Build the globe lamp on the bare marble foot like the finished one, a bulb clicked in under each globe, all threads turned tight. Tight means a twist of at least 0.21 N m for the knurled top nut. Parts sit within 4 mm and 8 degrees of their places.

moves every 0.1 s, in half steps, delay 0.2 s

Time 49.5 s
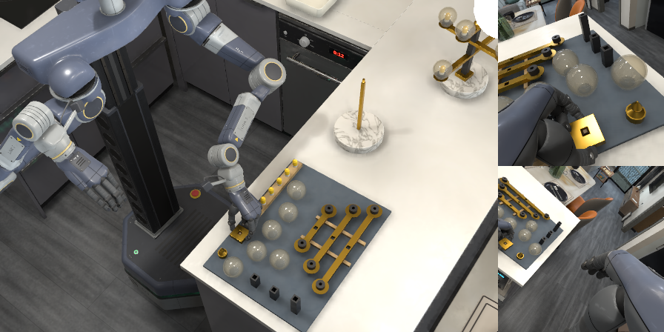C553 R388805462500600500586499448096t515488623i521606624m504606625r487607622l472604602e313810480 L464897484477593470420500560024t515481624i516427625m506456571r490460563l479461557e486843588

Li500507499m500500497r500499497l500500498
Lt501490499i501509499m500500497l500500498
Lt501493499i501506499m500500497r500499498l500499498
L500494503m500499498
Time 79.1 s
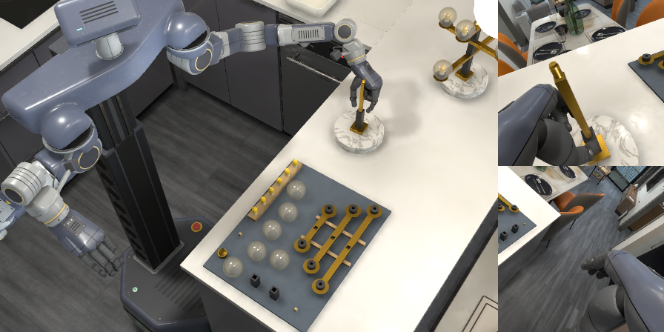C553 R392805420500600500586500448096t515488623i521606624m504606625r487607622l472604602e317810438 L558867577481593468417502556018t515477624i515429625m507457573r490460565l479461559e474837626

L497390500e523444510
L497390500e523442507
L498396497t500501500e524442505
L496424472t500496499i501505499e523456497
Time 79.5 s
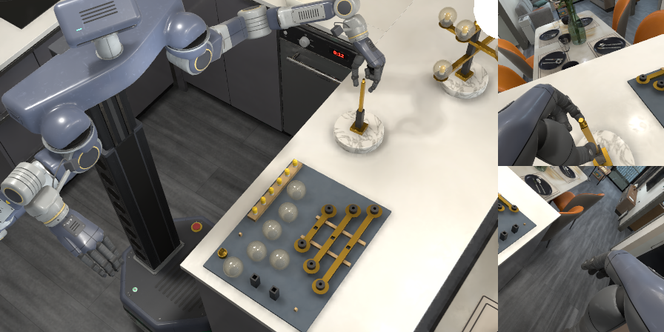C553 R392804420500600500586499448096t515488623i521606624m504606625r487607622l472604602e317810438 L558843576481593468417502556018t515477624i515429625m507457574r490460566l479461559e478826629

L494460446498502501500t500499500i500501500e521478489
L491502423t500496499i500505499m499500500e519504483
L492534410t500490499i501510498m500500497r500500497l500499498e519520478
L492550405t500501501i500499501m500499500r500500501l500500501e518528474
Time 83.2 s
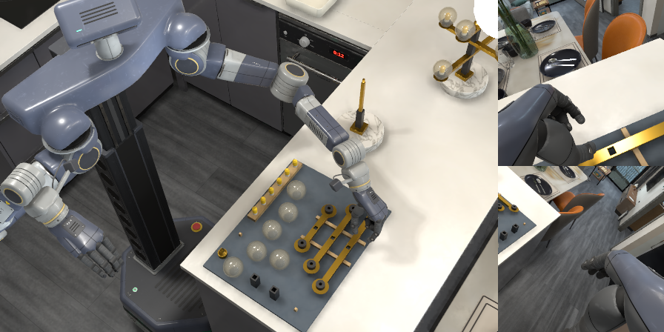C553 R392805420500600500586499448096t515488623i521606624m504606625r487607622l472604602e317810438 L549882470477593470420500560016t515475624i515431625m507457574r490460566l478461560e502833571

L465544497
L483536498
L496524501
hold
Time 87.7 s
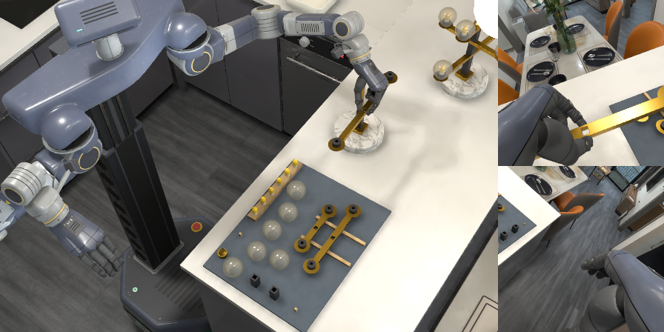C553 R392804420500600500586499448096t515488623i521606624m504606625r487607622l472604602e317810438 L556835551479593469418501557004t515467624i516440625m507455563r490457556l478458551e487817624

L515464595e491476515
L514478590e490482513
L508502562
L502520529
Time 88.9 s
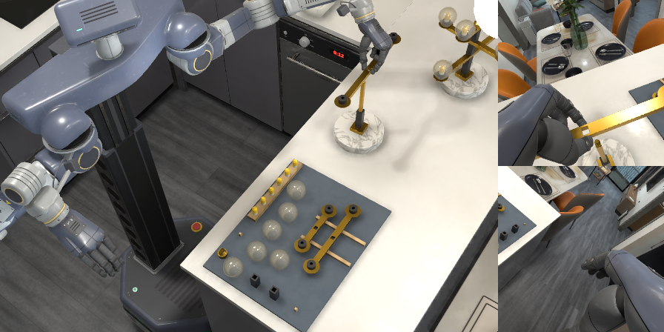C553 R392804420500600500586500448096t515488623i521606624m504606625r487607622l472604602e317810438 L561829577479593469417501556004t515466624i516440625m507455563r489457556l478458551e484814629

hold
hold
hold
L489508499501496502500
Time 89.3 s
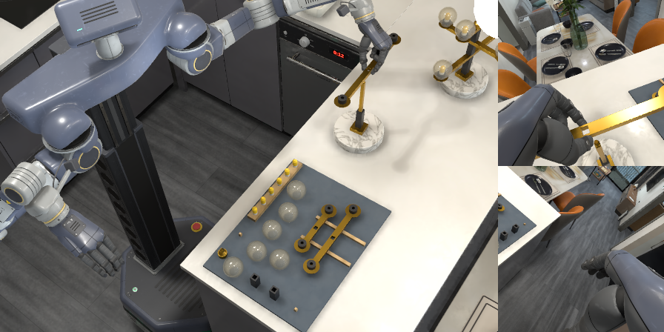C553 R393804420500600500586500448096t515488623i521606624m504606625r487607622l472604602e317810438 L561829577479593469417501556004t515466624i516440625m507455563r489457556l478458551e484814629

L479520496501494502500
L482524496
L490522500500498500500
L496518501
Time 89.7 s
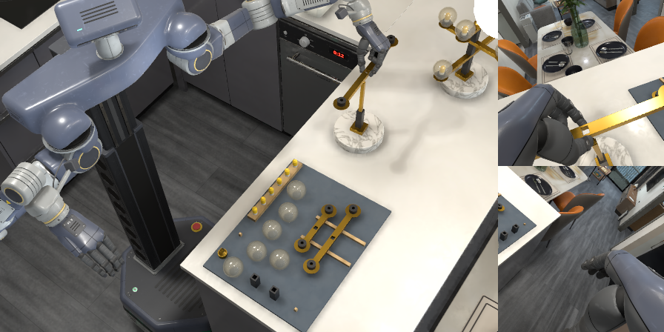C553 R393805420500600500586500448096t515488623i521606624m504606625r487607622l472604602e317810438 L559832576479593469416499554004t515466624i516440625m507455563r489457556l478458551e481817630

L498516501
L498514501
L497514500e494506502
L496512501e494506502
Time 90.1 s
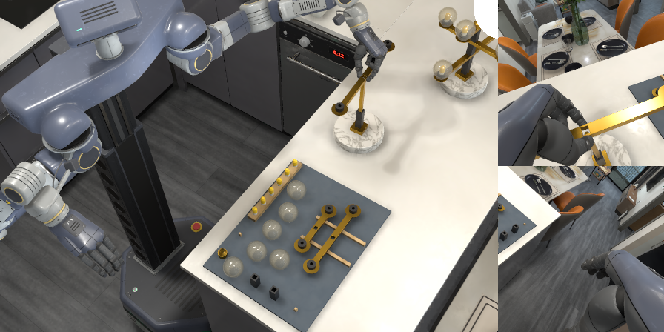C553 R392804420500600500586500448096t515488623i521606624m504606625r487607622l472604602e317810438 L558836576479593469416499554004t515466624i516440625m507455563r489457556l478458551e480820630

L497510502e496506501
L498506501e500500500
hold
hold
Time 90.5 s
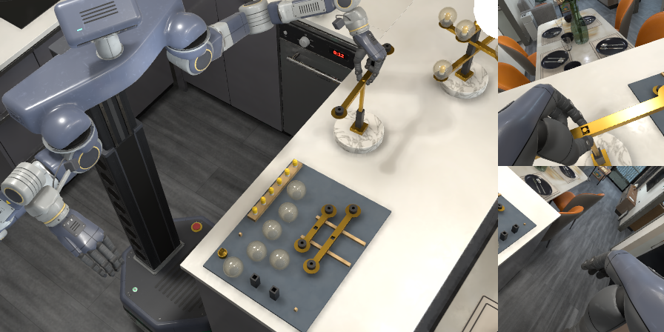C553 R392804420500600500586499448096t515488623i521606624m504606625r487607622l472604602e317810438 L558839576480593469416500554004t515466624i516440625m507455563r489457556l478458551e479821630

hold
L497514500t505472488i505528487
L497534500t505475490i504524489
L498556501t505477492i504522491
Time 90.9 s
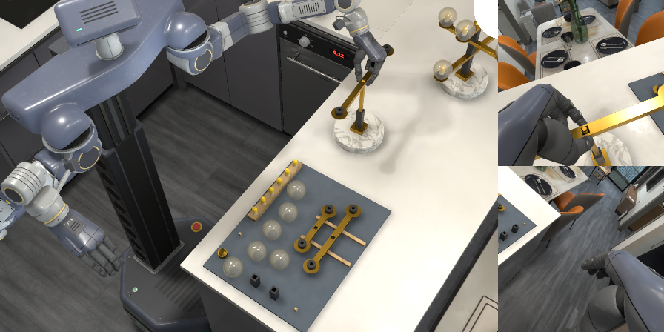C553 R392804420500600500586499448096t515488623i521606624m504606625r487607622l472604602e317810438 L558840576479593469416499554004t516466624i516440625m507455563r489457556l478458551e479821630

L500568500t504479492i504520492
L498576497t502480493i501520492e487538493
L496578495t501481493e484538492
L498566497499500498500t503482494i500518493e487534490
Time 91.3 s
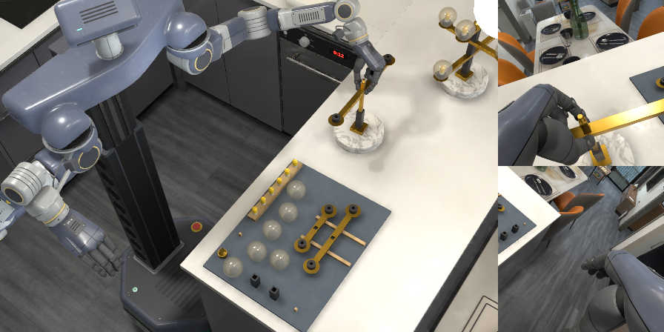C553 R393804420500600500586499448096t515488623i521606624m504606625r487607622l472604602e317810438 L559851577480593468415500553004t518467624i522440625m507455563r489457556l478458551e477827629

L497554500i501517494e488526491
L497540500i502515494
L498528501t504482494
L497514500
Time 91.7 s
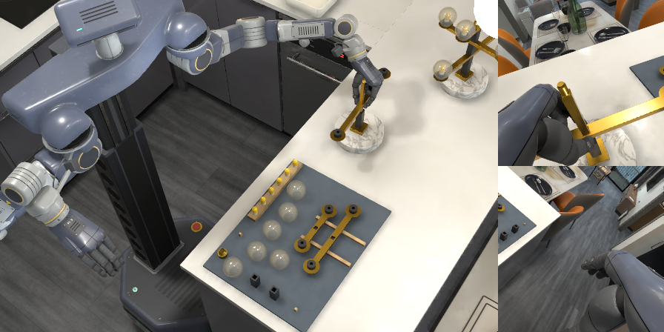C553 R392804420500600500586500448096t515488623i521606624m504606625r487607622l472604602e317810438 L558867576480593468416500554005t516468624i516440625m507455563r489457556l478458551e474835627

L497504500
hold
hold
hold
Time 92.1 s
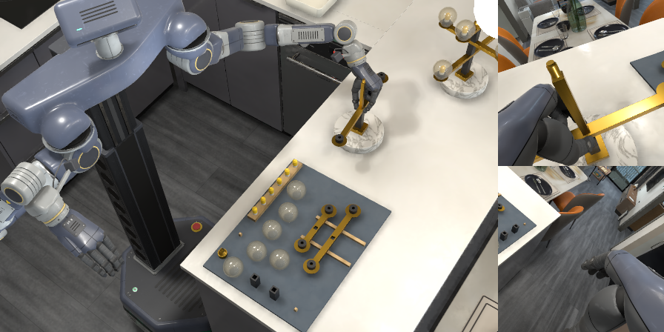C553 R392805420500600500586499448096t515488623i521606624m504606625r487607622l472604602e317810438 L558870576480593468416500554005t517468624i516440625m507455563r489457556l478458551e474836626

L497498500500504500500
L499498498500508500500
hold
hold
hold
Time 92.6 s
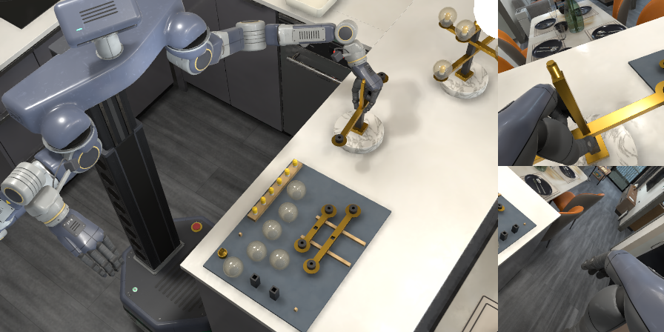C553 R392804420500600500586499448096t515488623i521606624m504606625r487607622l472604602e317810438 L558870576479593469417500556005t517468624i516440625m507455563r489457556l478458551e475836626

Lt501491498i500508498
L498500501t501500500i500501500
Lt500501500i500499500
Lt500502500i500497500
Lt500503500i500496500
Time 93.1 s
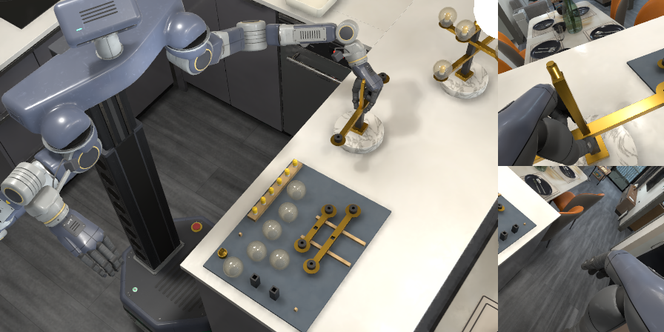C553 R392804420500600500586499448096t515488623i521606624m504606625r487607622l472604602e317810438 L559870576479593469418500557007t516469625i516440625m507455563r489457556l478458551e475836626

Lt500506500i500493500m500500502r500501502l500501501
Lt499505500m500500506r501504504l500500503
Li499496500r500501505l501501503
Lm499500506r500501503l501502506
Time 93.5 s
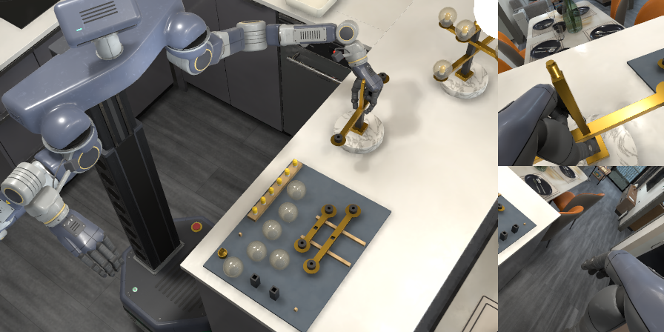C553 R392805420500600500586500448096t515488623i521606624m504606625r487607622l472604602e317810438 L559870576479593469417500556015t516474625i516434625m507455564r490458557l478459552e475836626

Lm499501505r500499504
Ll500500503
Lm500500502r500500503l500500502
L497480500m500500502r500500502
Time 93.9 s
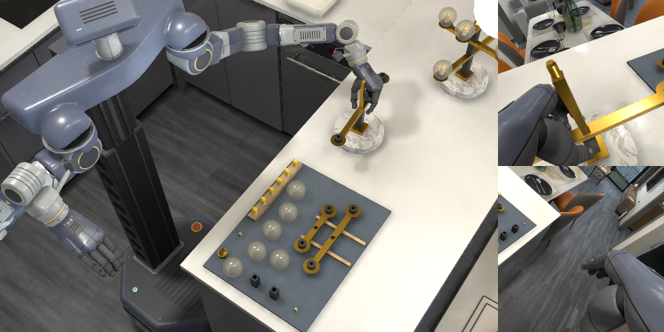C553 R392805420500600500586499448096t515488623i521606624m504606625r487607622l472604602e317810438 L559870576479593469417500556017t515476625i515431625m506456572r490459563l478461558e475836626

L497450500
L497420502r500501501e514462515
L497400502r500501501e518448517
L498390501l501500500e520442513
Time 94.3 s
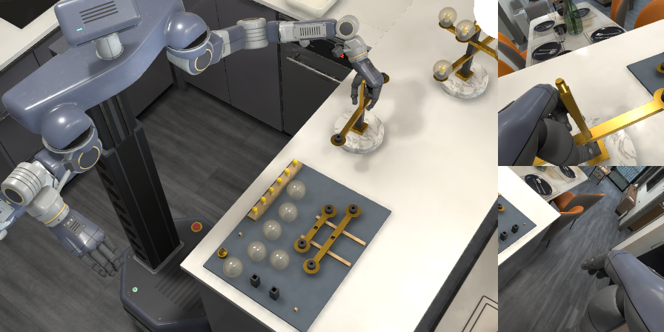C553 R392805420500600500586500448096t515488623i521606624m504606625r487607622l472604602e317810438 L558861576479593469417500556017t515476625i515431625m506457574r490459565l478461559e476832628

L497386500e523442507
L496392495e524442505
L493400490e521446501
L483430468t500501500i500499500e514464499
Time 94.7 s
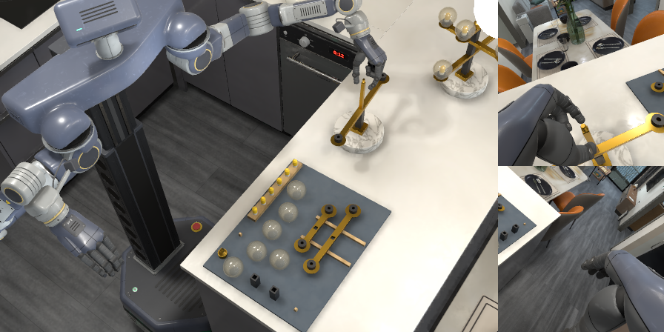C553 R392805420500600500586499448096t515488623i521606624m504606625r487607622l472604602e317810438 L558840576479593469417500556017t515476625i515431625m506457574r490460566l479461559e480822630

L467480434e505500496
L457518412500502500500e501520494
L454532404e501526492
L456534403e506528485
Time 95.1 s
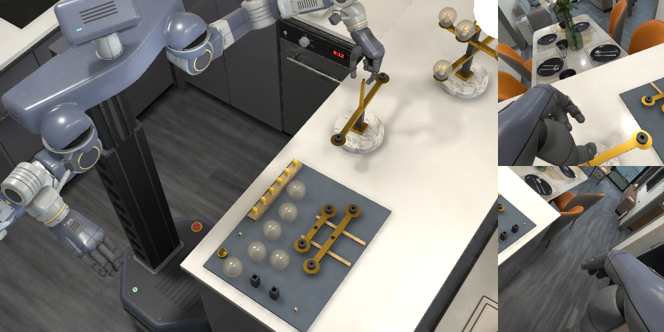C553 R392805420500600500586499448096t515488623i521606624m504606625r487607622l472604602e317810438 L554830566479593469418500557019t515477625i515430625m506457574r490460566l479461559e482816630

L454536404e508524484
L455536406e512516483
L455534406
L455532406
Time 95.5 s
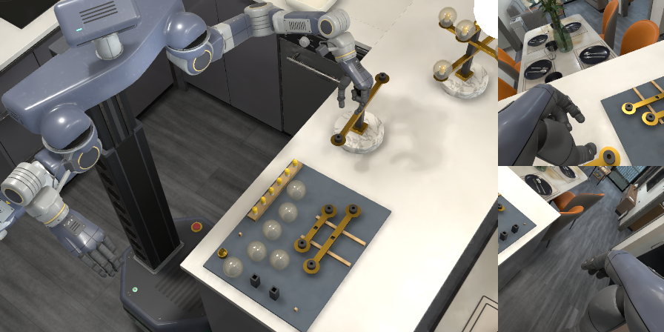C553 R392805420500600500586500448096t515488623i521606624m504606625r487607622l472604602e317810438 L543838542479593470418500557019t515477625i515430625m506457574r490460566l479461559e484822626

L455532406
L455534406e529510462
L454534407500502500500e533506457
L454534407e535510450
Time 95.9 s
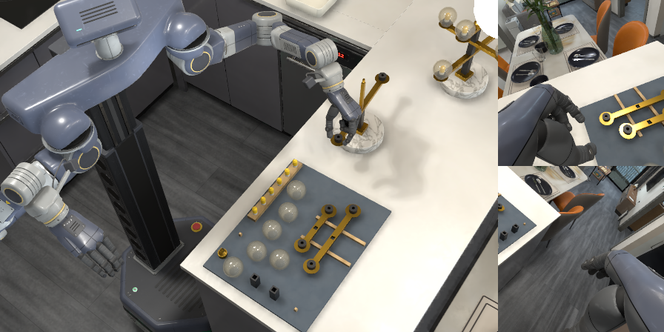C553 R392805420500600500586499448096t515488623i521606624m504606625r487607622l472604602e317810438 L534845524478593470418500557019t515477625i515430625m506457574r490460566l479461559e488825621

L455534406e535514443
L455534406e534512436
L456534407e532512430
L456534407e528514425
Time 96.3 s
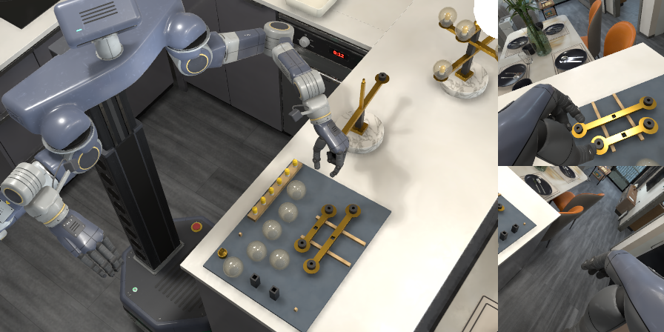C553 R392804420500600500586499448096t515488623i521606624m504606625r487607622l472604602e317810438 L524853503478593470419500558019t515477625i515430625m506457574r490460566l479461559e495826610

L455532406e525514418
L455532406499500498500e520514414
L456534407e514514413
L456534407e509512410
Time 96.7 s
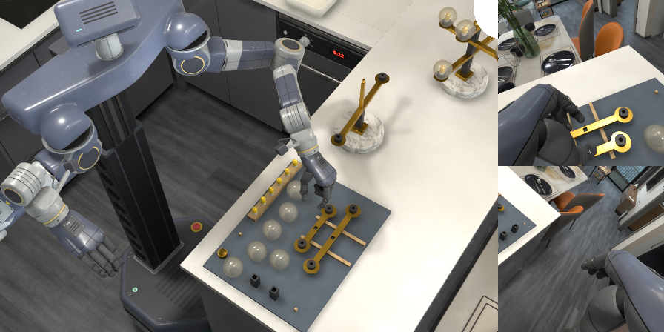C553 R392805420500600500586499448096t515488623i521606624m504606625r487607622l472604602e317810438 L513861479478593470419500558019t515477625i515430625m506457574r490460566l479461559e502830588

L456534407e502510408
L456534407e494510406
L456534407498502501500e488508406
L455532409e484504407
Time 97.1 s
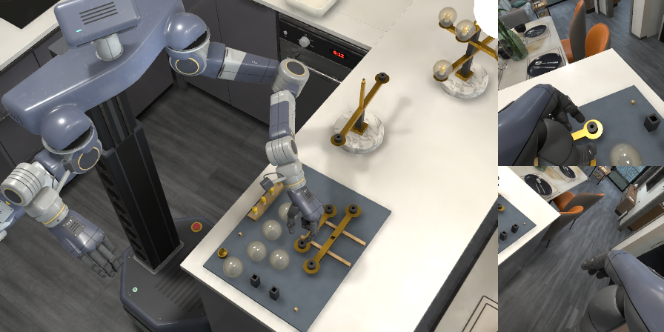C553 R392805420500600500586499448096t515488623i521606624m504606625r487607622l472604602e317810438 L505868461478593470419500558019t515477625i515430625m506457574r490460566l479461559e503831573

L457530412e478502409
L465530428e475504425
L479534456e479508453
L490528480
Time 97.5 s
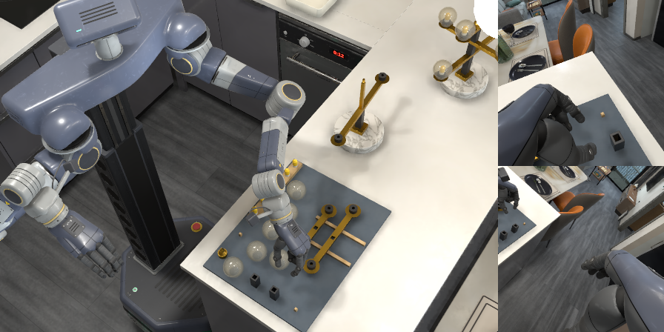C553 R392805420500600500586499448096t515488623i521606624m504606625r487607622l472604602e317810438 L495876441477593470419499559019t515477625i515430625m506457574r490460566l479461559e499832553

L498512497499500498500
hold
hold
hold
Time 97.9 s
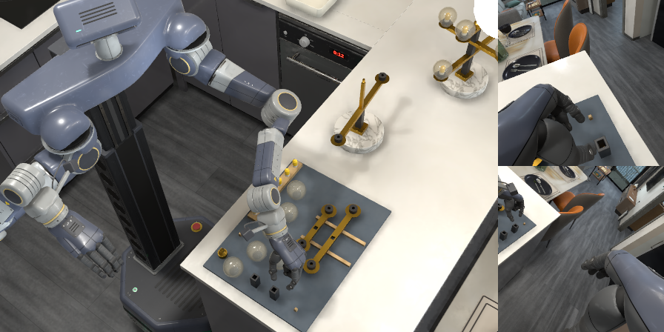C553 R392805420500600500586499448096t515488623i521606624m504606625r487607622l472604602e317810438 L493881436478593470419500559019t515477625i515430625m506457574r490460566l479461559e496834546

hold
L501498502
L502498503
hold
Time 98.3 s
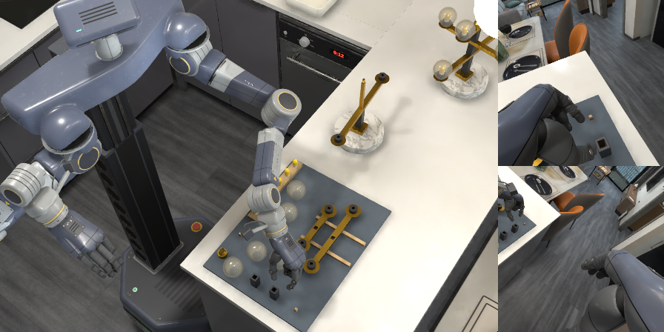C553 R392805420500600500586499448096t515488623i521606624m504606625r487607622l472604602e317810438 L493881436478593470419500559019t515477625i515430625m506457574r490460566l479461559e496834546

L501498504
hold
hold
L482508499
L464520495
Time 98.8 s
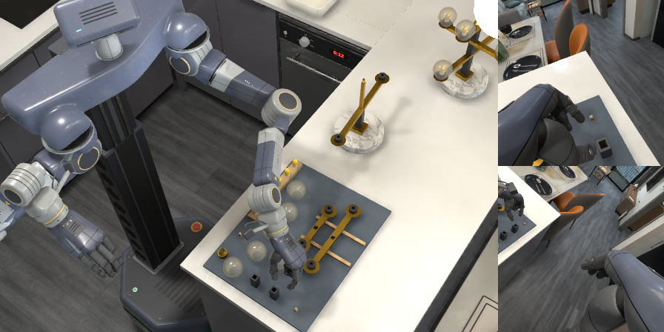C553 R392805420500600500586499448096t515488623i521606624m504606625r487607622l472604602e317810438 L494880436478593470419500559019t515477625i515430625m506457574r490460566l479461559e496834546

L466536496
L483544498
L494540502
L498528504e494508499
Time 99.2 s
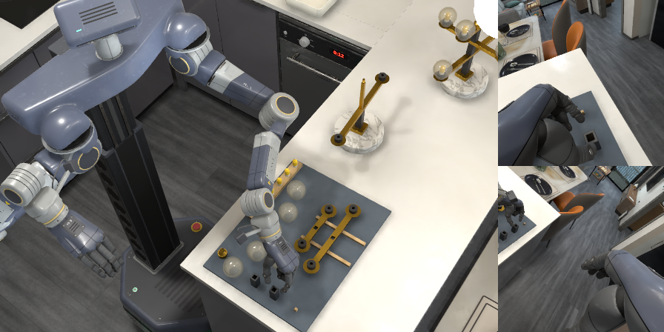C553 R392805420500600500586499448096t515488623i521606624m504606625r487607622l472604602e317810438 L488885435478593470419500559019t515477625i515430625m506457574r490460566l479461559e494836545

L501514504
hold
hold
Lt500494500i500504500
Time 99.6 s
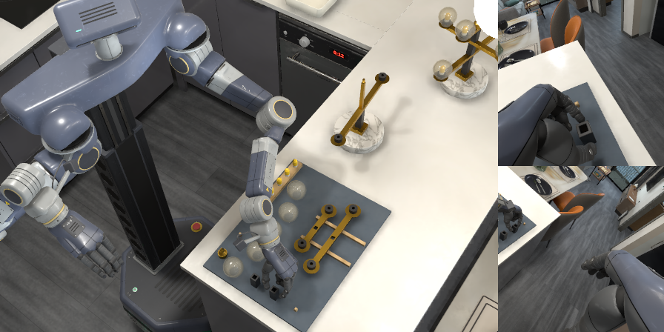C553 R392805420500600500586499448096t515488623i521606624m504606625r487607622l472604602e317810438 L488892435478593470419500559019t515477625i515430625m506457574r490460566l479461559e492839544

Li500505500
Lt500494500i500505500
Lt500495500i500505500
Lt500495500i500505500
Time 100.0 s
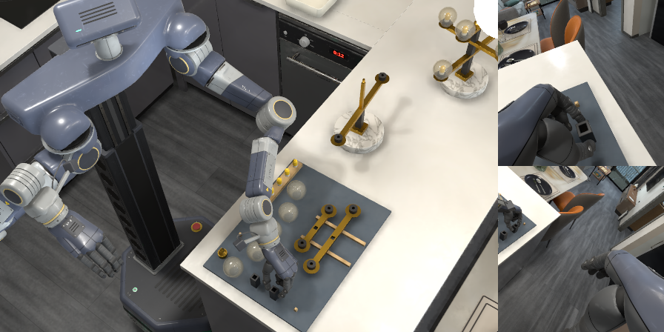C553 R392805420500600500586499448096t515488623i521606624m504606625r487607622l472604602e317810438 L488892435478593470419500559012t515472625i515433625m506457574r490460566l479461559e492839544

Lt499495500i500505500
Lt500496499i500503499
Lt500490497i501509497m500500498r500500498l500500499
Lt502484494i503516494m500500497r500500497l500500497
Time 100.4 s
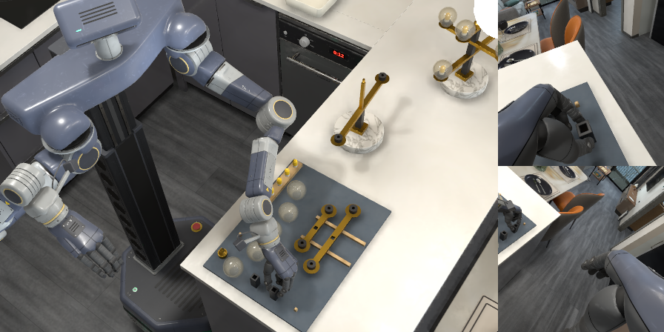C553 R392805420500600500586499448096t515488623i521606624m504606625r487607622l472604602e317810438 L488892435478593470419500559007t515469625i515437626m506457574r490460566l479461559e492839544

Lt502483494i503517494m500500497r500500497
Lt502482494i503517494m500500497r500500497l501500497
Lm500500497r500500497
Li502517494m500500497r500500497l501499498
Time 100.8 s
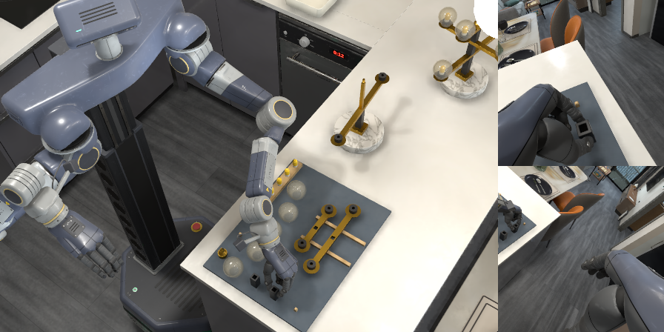C553 R392805420500600500586499448096t515488623i521606624m504606625r487607622l472604602e317810438 L488892435478593470419500559005t515467624i516438625m506456571r490460562l479461556e492839544

Lm500500497r500500497l500500498
hold
Lm500500497r500499498l500500498
hold
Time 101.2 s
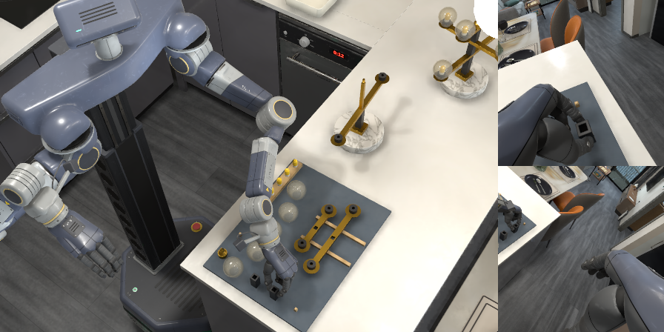C553 R392805420500600500586499448096t515488623i521606624m504606625r487607622l472604602e317810438 L488892435478593470419500559005t515467624i516438625m506456567r490460559l479460554e492839544

L500492503m500500497r500499498
L500466503
L502436506m500499498r499499499l500499499
L509420521e527468515
L519418541e533468533
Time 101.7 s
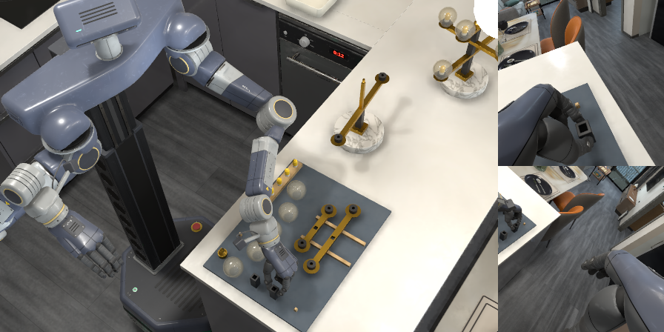C553 R392805420500600500586499448096t515488623i521606624m504606625r487607622l472604602e317810438 L488889435478593470419500559005t515467624i515438625m506456564r490459557l479460552e493838544

L533432566r500498499l500499499e532478558
L543446585e528488579
L546456596e524492590
L547460597500500500500e518492592
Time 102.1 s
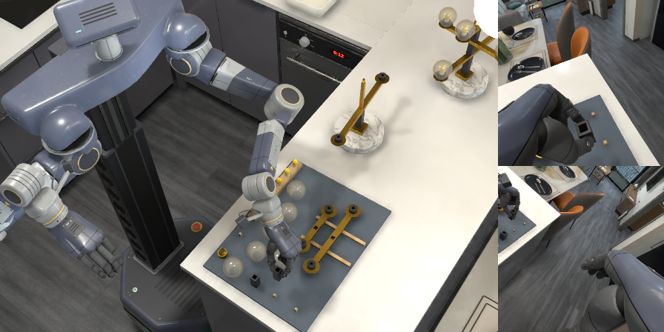C553 R392805420501600500586499448096t515488623i521606624m504606625r487607622l472604602e317810438 L492873443478593470419500559006t515467624i515438625m506455563r490458556l478459551e499832552

L547462597e511492593
L546462596e504490590
L546462596e498488590
L549460596500498500500e493486589
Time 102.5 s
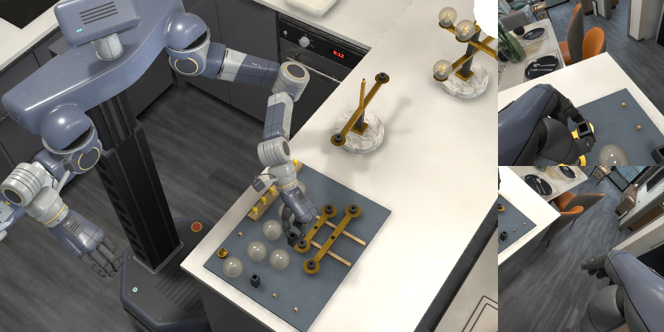C553 R392805420500600500586499448096t515488623i521606624m504606625r487607622l472604602e317810438 L503864463478593469419500559006t515467624i515438625m506455563r490457556l478458550e504831572

L549460596e487484585
L546460596e482484582
L546462596501500502500e477486578
L548462595e474486571
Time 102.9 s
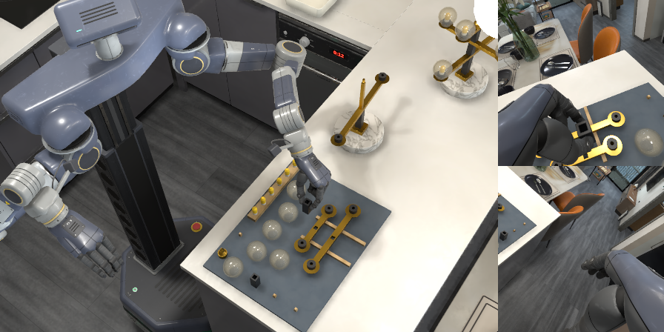C553 R392805420500600500586499448096t515488623i521606624m504606625r487607622l472604602e317810438 L513855484479593469418501558006t515467624i515438625m506455563r490457556l478458550e502828592

L546462596e470486566
L547460597e469486562
L548460595500498500500e470488553
L548462595e471488548
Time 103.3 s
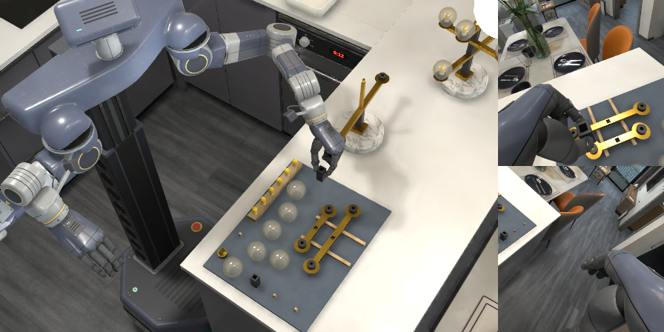C553 R392805420500600500586499448096t515488623i521606624m504606625r487607622l472604602e317810438 L524847504478593469418500558006t515467624i515438625m506455563r490457556l478458550e496825609

L546462596e473486541
L546462596e475484537
L548460595e481484527
L548460595500498500500e483484523
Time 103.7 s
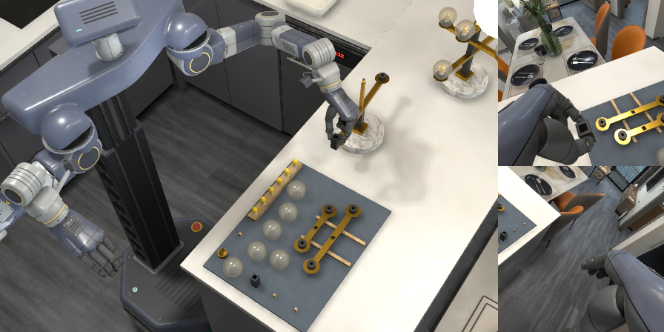C553 R392805420500600500586499448096t515488623i521606624m504606625r487607622l472604602e317810438 L535839525479593469418500557006t515467624i515438625m506455563r490457556l478458550e490823620

L546462596e487480520
L546462596e492474516
L545460594e497470512
L545460594
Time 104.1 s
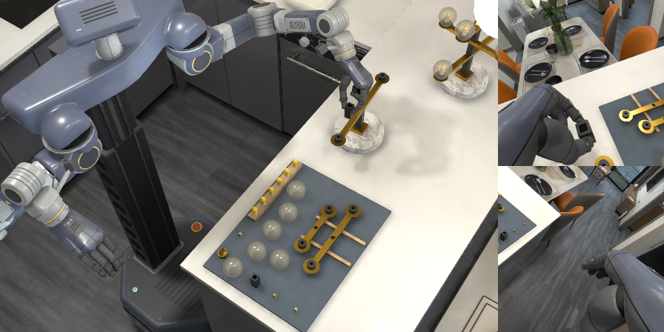C553 R392805420500600500586499448096t515488623i521606624m504606625r487607622l472604602e317810438 L547829548479592468417500556006t515467624i515438625m506455563r490457556l478458550e485817626

L544464593
L541472587500498500500
L530494562
L518514537e498496501
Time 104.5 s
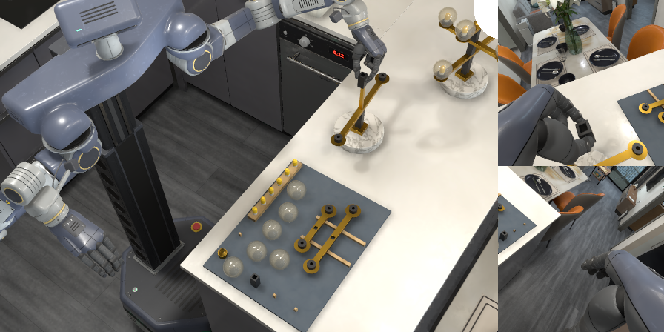C553 R392804420500600500586499448096t515488623i521606624m504606625r487607622l472604602e317810438 L556822566479592468417500556006t515467624i515438625m506455563r490457556l478458550e485813627

L507516515
L499504506502500499500
hold
hold
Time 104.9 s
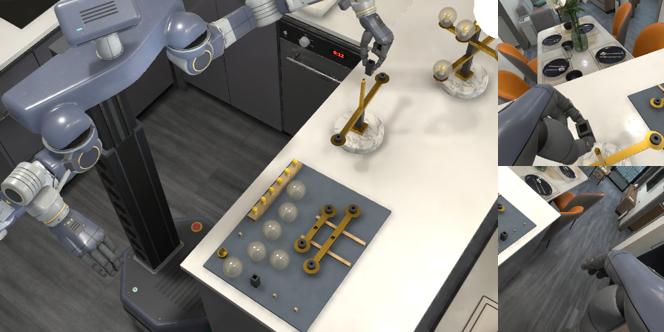C553 R393804420500600500586500448096t515488623i521606624m504606625r487607622l472604602e317810438 L561823575479592468417500556006t515467624i515438625m506455563r490457556l478458550e486811627

hold
hold
L497500500
L496500498
hold
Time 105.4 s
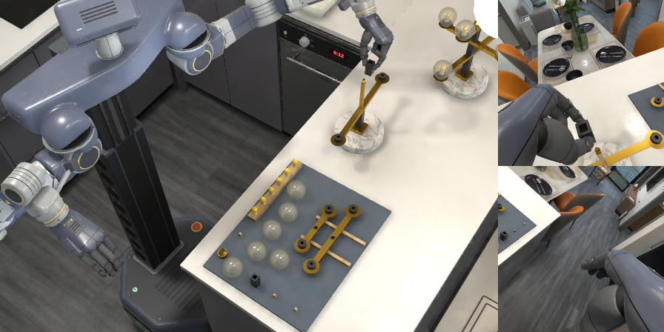C553 R392805420500600500586499448096t515488623i521606624m504606625r487607622l472604602e317810438 L561823575479593469417500556006t515467624i515438625m506455563r490457556l478458550e486811628

hold
hold
L486508505498498501500
L478518507
L480524507
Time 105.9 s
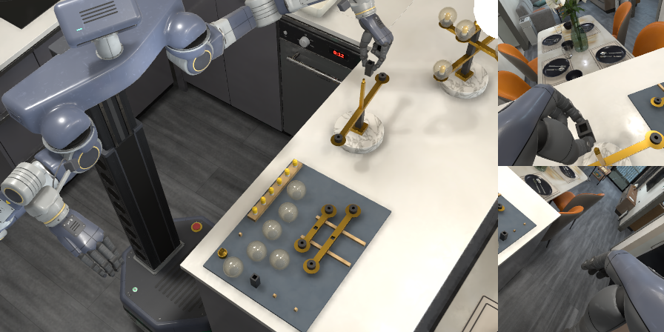C553 R392804420500600500586499448096t515488623i521606624m504606625r487607622l472604602e317810438 L561823575479593469417500556006t515467624i515438625m506455563r490457556l478458550e486811628

L488522504
L494520502
L497516500
L498516501
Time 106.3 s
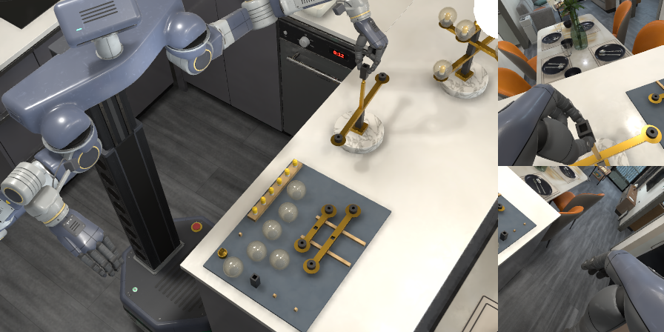C553 R392804420500600500586499448096t515488623i521606624m504606625r487607622l472604602e317810438 L558828576479592468416500555006t515467624i515438625m506455563r490457556l478458550e482816629

L498514501
L498514501
L497512500
L496508501
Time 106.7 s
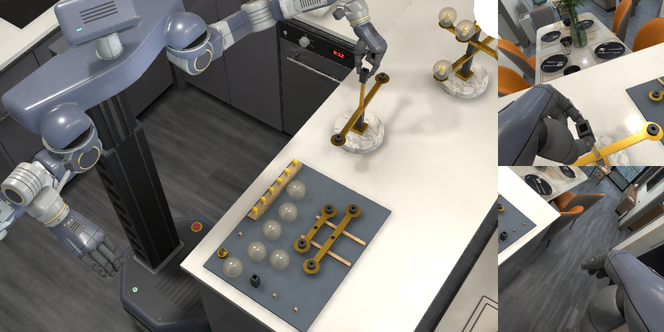C553 R392805420500600500586500448096t515488623i521606624m504606625r487607622l472604602e317810438 L558832576479592468416500555006t515467624i515438625m506455563r490457556l478458550e481818629

hold
hold
L498498501
L498500501
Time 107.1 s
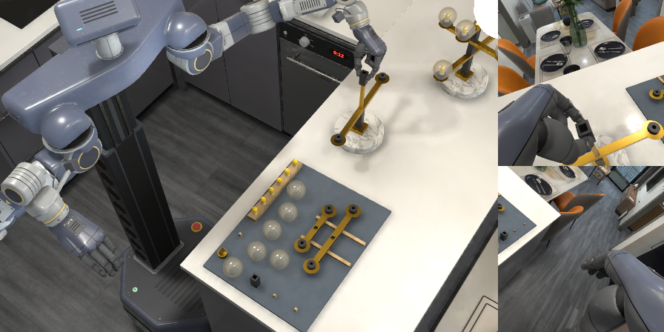C553 R392804420500600500586499448096t515488623i521606624m504606625r487607622l472604602e317810438 L558834576479592468416500555006t515467624i515438625m506455563r490457556l478458550e481820629

L498514501
L497532500e491514502
L497550500e488522501
L498562501
